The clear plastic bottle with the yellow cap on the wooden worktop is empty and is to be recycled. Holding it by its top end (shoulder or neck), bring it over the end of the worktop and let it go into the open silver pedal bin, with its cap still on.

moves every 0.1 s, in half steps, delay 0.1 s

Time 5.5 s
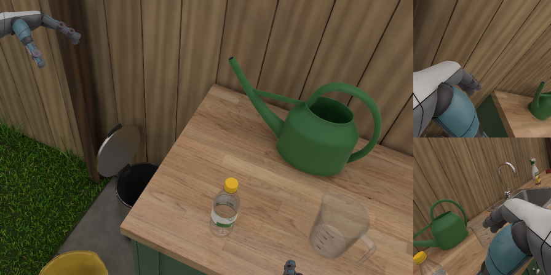C550 R543693325496555584597483516119t521486652i530630654m506630655e472769244 L416691483578547458455495411119t521513652i530370654m506370654e314770479

hold
L508504499t500497501i500503501m500504500
L521512498t500493501i500507501m500507500
L546526494t500490501i500510501m500510500
L573540488t500489500i500510500m500511500
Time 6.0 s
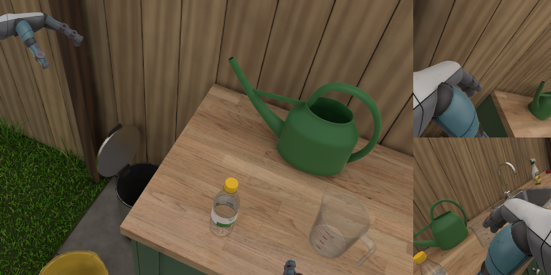C550 R543693325496555584597483516119t521486652i530630654m506630655e472769244 L419693483578547458455495411112t522508653i530376655m506375654e314771479

L593546480t500490500i500510500m500511500
L602548474t500490500i500510500m500511500
L604542468t500489500i500510500m500511500
L605536462t500494500i500503500m500505500
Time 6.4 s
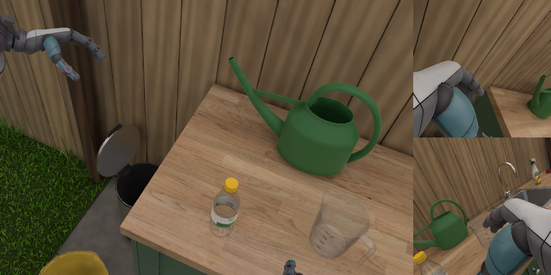C550 R543693325496555584597483516119t521486652i530630654m506630655e472769244 L440703478578547458455495411082t522494653i530391655m506391654e316769481

L605530457t500495500i500504500m500505500
L605522449t500498500i500501500m500501500
L597512446501500498500t500491500i500506500m500503500
L587504444503502502500t500499500i500501500m500501500e560446533
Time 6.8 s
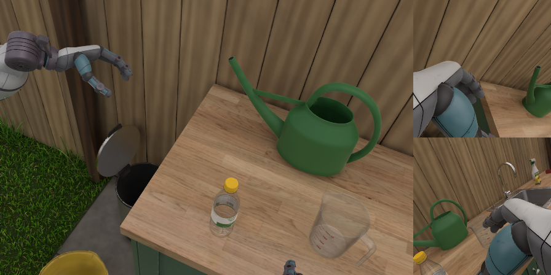C550 R543693325496555584597483516119t521486652i530630654m506630655e472769244 L461709468577547458455495411073t522488653i530395655m506395654e326761486

L579500444505502503500t500497500i500501500m500502500e576460524
L572492443507504505500t500503500m500501500e613496504
L573488439505506506500e632514491
L574480435507506507500e635498490
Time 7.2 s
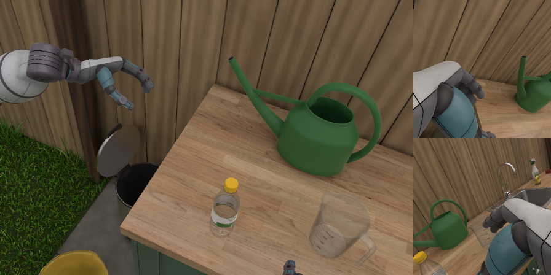C550 R543693325496555584597483516119t521486652i530630654m506630655e472769244 L475708458575551458453496412070t522487653i530396655m506396655e339757489

L571474428510506510500
L568468421511506513500
L570460415511508513500
L568456411512510514500
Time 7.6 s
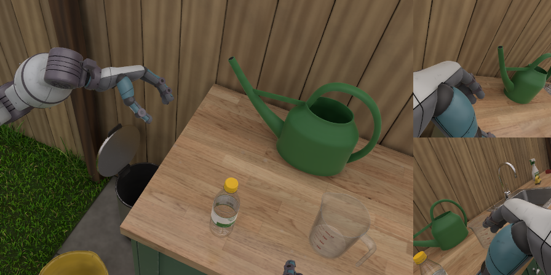C550 R543693325496555584597483516119t521486652i530630654m506630655e472769244 L489704443569559458450497414072t522488653i530396655m506396655e367754487

L564452410512510514500e635438466
L559448410512508514500e625430462
L558446409512508514500e621426454
L559448407512508514500m500499500e616426447
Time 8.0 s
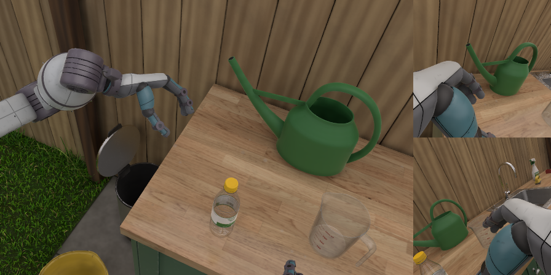C550 R543693325496555584597483516119t521486652i530630654m506630655e472769244 L502695425559569459444499417072t522488653i530396655m506396655e395742480

L562452406512510514500e599416450
L563454408511508513500e575392463
L562458409510508510500e569394458
L560470412509506509500e567424447
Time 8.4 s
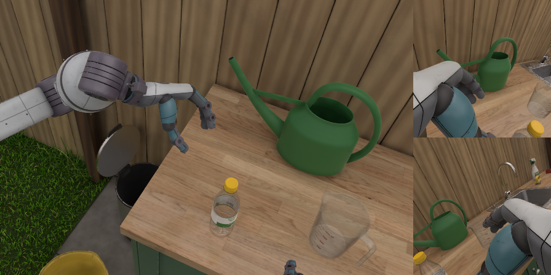C550 R543693325496555584597483516119t521486652i530630654m506630655e472769244 L516684404549579462438500421072t522488653i530396655m506395654e419718468

L558490419507506507500e565458440
L551504435504504505500e549478449
L535516461503502502500
L518514481
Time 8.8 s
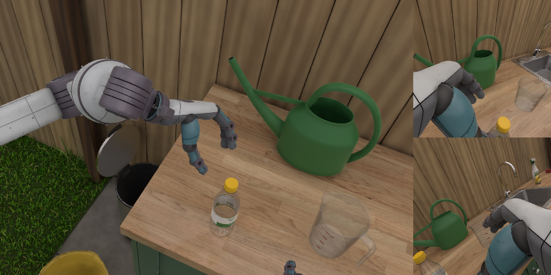C550 R543693325496555584597483516119t521486652i530630654m506630655e472769244 L526684391543582463436500423072t522488653i530396655m506395654e428712459

hold
hold
hold
L503516495t500499500m500501500
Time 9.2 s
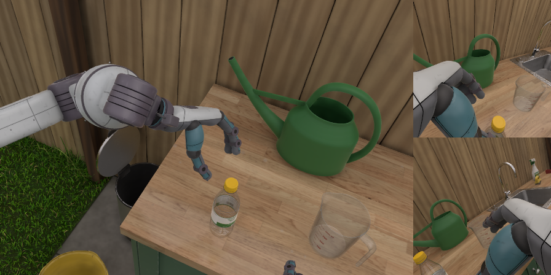C550 R543693325496555584597483516119t521486652i530630654m506630655e472769244 L527685389544582464436500423072t522488653i530396655m506395654e430712457

L508532489t500495500i500504500m500505500
L518556478t500492500i500507500m500508500
L524566473t500489500i500510500m500510500
L527564473t500490500i500511500m500510500e506534487
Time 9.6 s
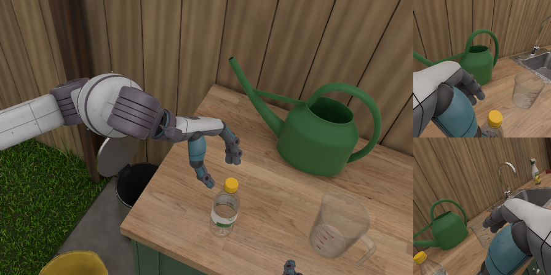C550 R543693325496555584597483516119t521486652i530630654m506630655e472769244 L529693386544582464436500423061t522483653i530401655m506401655e431716456

L523548477t500497500i500505500m500505500e504522491
L515530486t500498500i500505500m500504500
L507518493t500502500i500502500m500501500
L504508498t500496499i500505499m500502499
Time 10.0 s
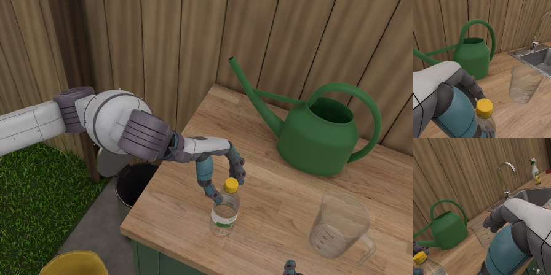C550 R543693325496555584597483516119t521486652i530630654m506630655e472769244 L533702382544582464436500423047t522476653i530409655m506409655e432722453

Lt500499500i500501500m500501500
Li500501500
Lt500495500i500502500m500502500
Lt500499500i500502500m500501500
Lt500496500i500505500m500504500
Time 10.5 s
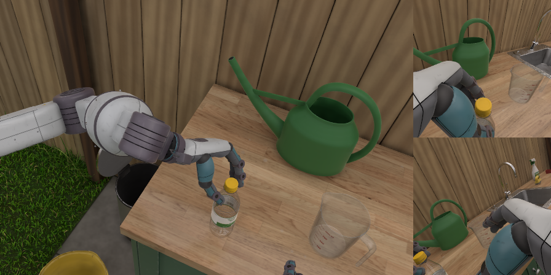C550 R543693325496555584597483516119t521486652i530630654m506630655e472769244 L534703382544582464436500423041t522473653i530413655m506411654e432722453

L500500500499500502500t500496500i500505500m500505500
Li500505500
Lt499496500i500505500m500505500
Lt499496500i500505500m500505500
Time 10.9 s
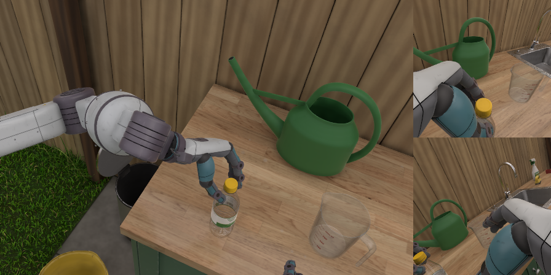C550 R543693325496555584597483516119t521486652i530630654m506630655e472769244 L534703382543582464436499423032t522469653i530418655m506416654e432722453

Lt500496500i500506500m500505500
Lt500496500i500506500m500505500
Lt500501500i500501500m500505500
Lt500499500i500502500m499500500
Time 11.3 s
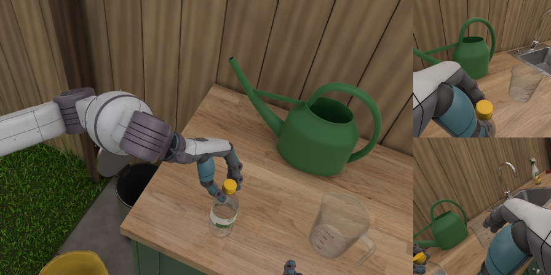C550 R543693325496555584597483516119t521486652i530630654m506630655e472769244 L534703382543582464436500423024t521467654i530423655m506422655e432722453

Lt500495499i500504499
Lt501490498i500506498m500500499
L500498500t501489498i500507498m501503499
L500488500t501490498
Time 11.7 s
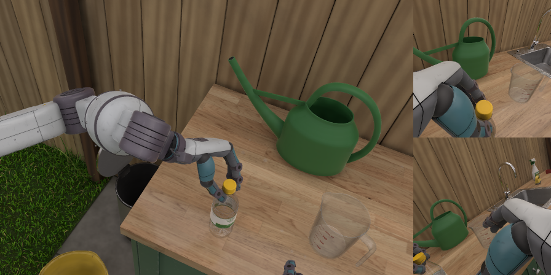C550 R543693325496555584597483516119t521486652i530630654m506630655e472769244 L534703382543582464436499423022t521466653i530424655m506422654e432722453

L500476500t501490498i500507498
L497454505m500503499
L493436510
L490440517e500462507
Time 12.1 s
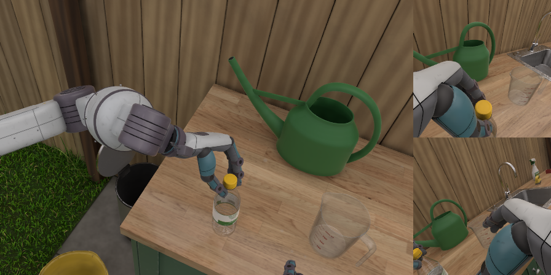C550 R543693325496555584597483516119t521486652i530630654m506630655e472769244 L533694383543582463436500423022t521465653i530424655m506422654e433718452

L490460517
L492482514
hold
L500500500
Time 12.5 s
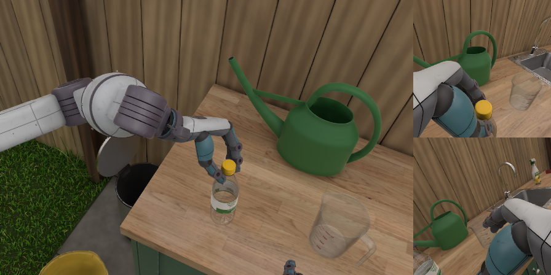C550 R543693325496555584597483516119t521486652i530630654m506630655e472769244 L532689386543582463436499423022t521465653i530424655m506422654e433714453

hold
L500500503
L492500514
L484500530500498500500
L468498558500494500500
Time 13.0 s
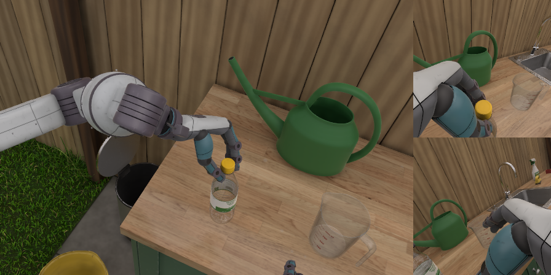C550 R543693325496555584597483516119t521486652i530630654m506630655e472769244 L531689387543582464436500423022t521465653i530424655m506422654e432714454

L455498584500492500500e453508552
L445498598500490500500e435502567
L441498603499488502500e420482578
L441498603499486502500e417478576
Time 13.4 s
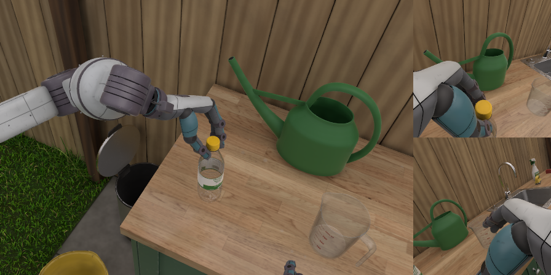C550 R543693325496555584597483516119t521486652i530630654m506630655e472769244 L522689404546582466441500419022t521465653i530424655m506422654e423716464

L443498601499486502500e422490565
L444498600500486503500e416484563
L444498603500484503500e410474561
L441498603500482503500e412480555
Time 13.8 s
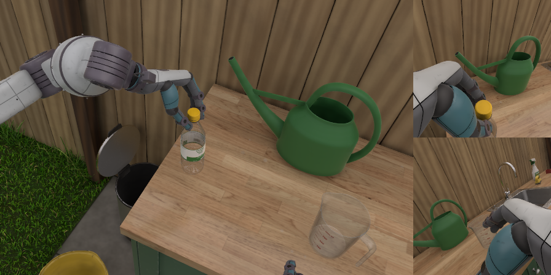C550 R543693325496555584597483516119t521486652i530630654m506630655e472769244 L510688425548583471450499414022t521465653i530424655m506422654e406713479

L441500603500482503500e419496545
L443502601499482502500t502490498e425504537
L444506603499482502500e421504535
L444514600500480503500
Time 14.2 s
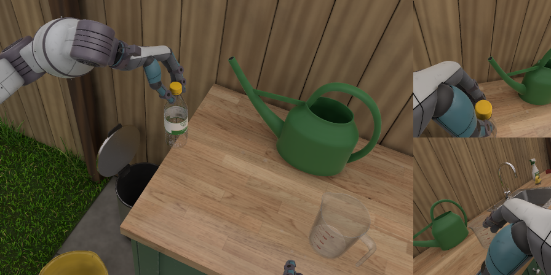C550 R543693325496555584597483516119t521486652i530630654m506630655e472769244 L496689449551583478462498407021t522465653i530424655m506422654e384711490

L444518600500480503500
L446530597500480503500
L447538595502480501500e411512525
L450552592502478501500e412512521
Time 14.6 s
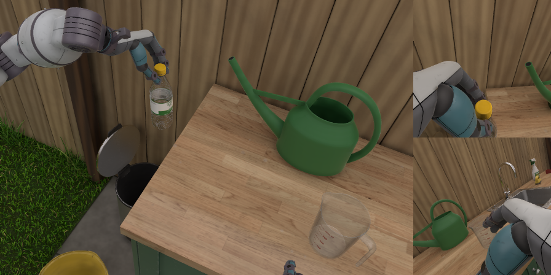C550 R543693325496555584597483516119t521486652i530630654m506630655e472769244 L486693467553584484474498403021t522465653i530424655m506422654e372713495

L451560586499478502500e414518517
L457574578499478502500e420520512
L463584569500478503500e424518510
L468594558500478503500
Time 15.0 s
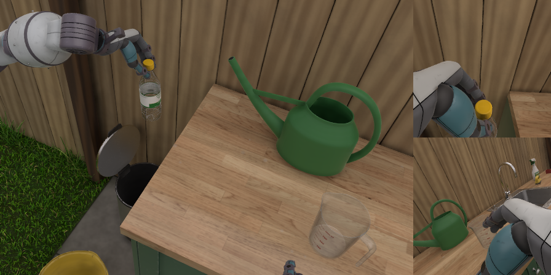C550 R543693325496555584597483516119t521486652i530630654m506630655e472769244 L477706484554584493489498401021t522465653i530424655m506422654e355716498

L474602547500478503500
L479610537500478503500
L486614527502478501500
L490614517500478500500e482524497
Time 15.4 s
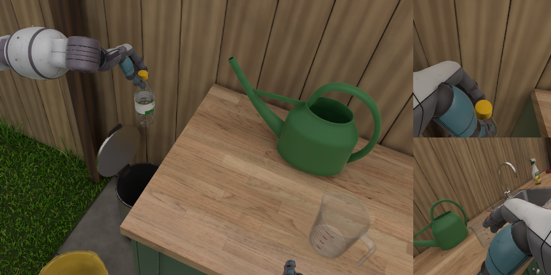C550 R543693325496555584597483516119t521486652i530630654m506630655e472769244 L472727494553585501505498400021t522465653i530424655m506422654e343721499

L495616511499478502500e492526497
L497616505499480502500e505532493
L501618498500480503500e515542493
L501618498502480501500e519544491
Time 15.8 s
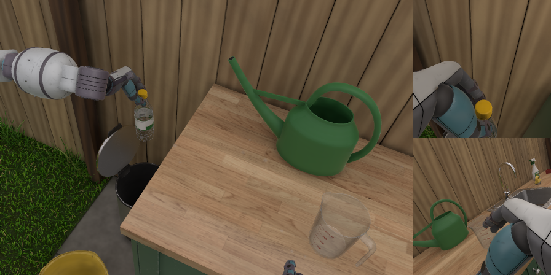C550 R543693325496555584597483516119t521486652i530630654m506630655e472769244 L470751496552585509519498402021t522465653i530424655m506422654e341727498

L504618498502480501500e521544491
L504618498499480502500
L502616497499480502500
L502616497500482503500
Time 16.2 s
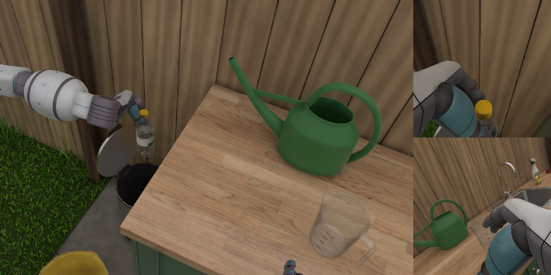C550 R543693325496555584597483516119t521486652i530630654m506630655e472769244 L471776496549586516533498406021t522465653i530424655m506422654e345736496

L502618497502482501500
L501618498502482501500
L502618497500484500500
L504616498500486500500e525552476
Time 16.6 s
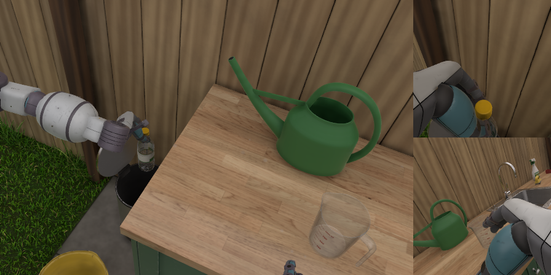C550 R543693325496555584597483516119t521486652i530630654m506630655e472769244 L471800496546586522545499411021t522465653i530424655m506422654e350748492

L504616498500486500500e525550476
L501616498502486501500e526550474
L502618497499486502500e525554471
L502616497500488500500e525554469
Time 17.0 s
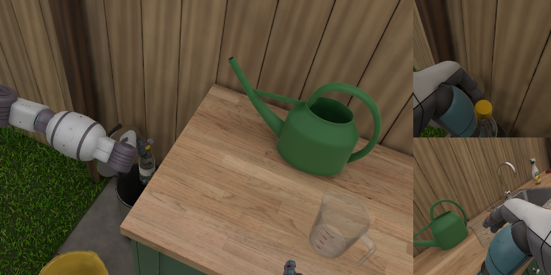C550 R543693325496555584597483516119t521486652i530630654m506630655e472769244 L471827496542586527554500416021t522465653i530424655m506422654e356762485

L503614500500490500500e523552467
L501616498502494501500e520548465
L503616500e519546467
L501612498e517544466
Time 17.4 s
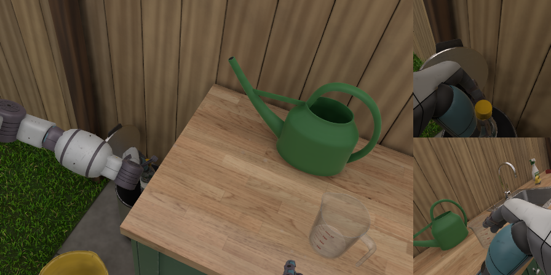C550 R543693325496555584597483516119t521486652i530630654m506630655e472769244 L471848496541587529559500419021t522465653i530424655m506422654e360770480

L500606500e516542467
L502586501e515534472
L501566498e512528476
L503540500e506522482
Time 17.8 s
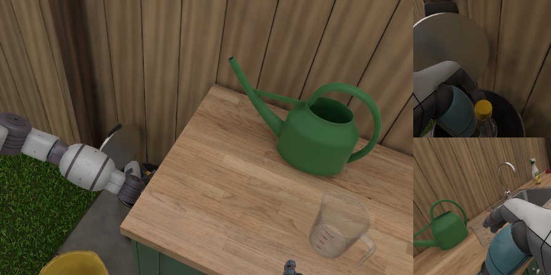C550 R543693325496555584597483516119t521486652i530630654m506630655e472769244 L471869496540586530559500419021t522465653i530424655m506422654e363778474

L500524500e499518484
L500510500
hold
hold
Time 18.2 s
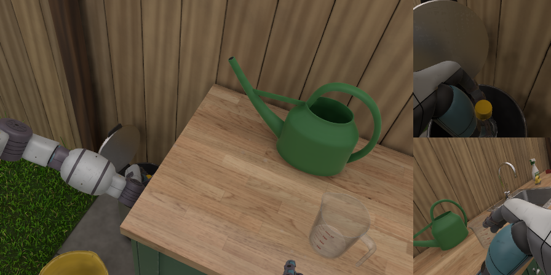C550 R543693325496555584597483516119t521486652i530630654m506630655e472769244 L471873496541586530559500419021t522465653i530424655m506422654e364782470

Lt501492498i500505498m500502499
L498498499t500497500i500502500m500501500
L498496499t500501500i500499500m500499500
L498494499
L498494499t500501500i500499500m500499500
L497494498t500501500i500499500m500498500
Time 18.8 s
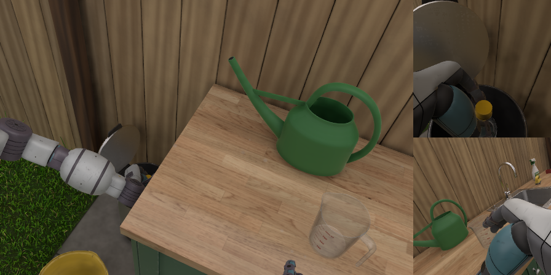C550 R543693325496555584597483516119t521486652i530630654m506630655e472769244 L471872496541586530559500419024t522467654i530423655m506421654e363782471

L493490495t500503500i500497500m500496500
L490482493t500506500i500492500m500493500
L482466487t500508500i500488500m500491500
L471448482500498497500t500509500i500487500m500490500
